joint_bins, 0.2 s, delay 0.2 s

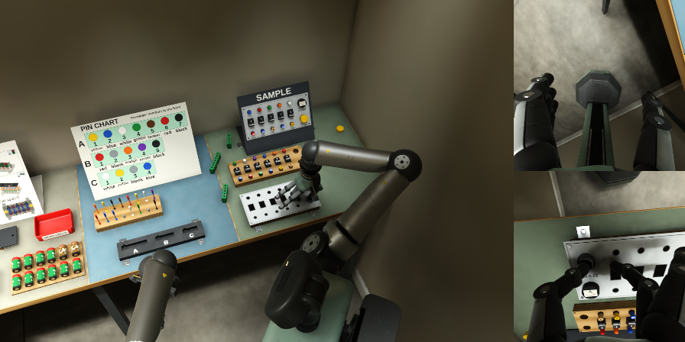R joints 43 134 -51 132 -69 24 63, 214 -537 910, 2 0 -100, 76 65 2, 30, tips 0 -25 143, 23 103 129, 0 24 147, -23 103 129. L joints 127 12 -112 101 -70 33 -92, 483 24 946, 0 0 -100, 0 -100 0, 126, tips 0 76 145, 23 -74 147, 0 -74 147, -23 -74 147. Torso joints 595. Base. Camera 7 427 2385, 23 -55 -80, -92 -38 0

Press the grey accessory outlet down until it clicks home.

126 136 131 116 123 140 113 88 128 127 128 128 128 128 128 128 128 128 128 128 128 129 129 130 128 127 129 255 128 128 128 128 128 128 128 128 128 128 128 128 128 128 128 128
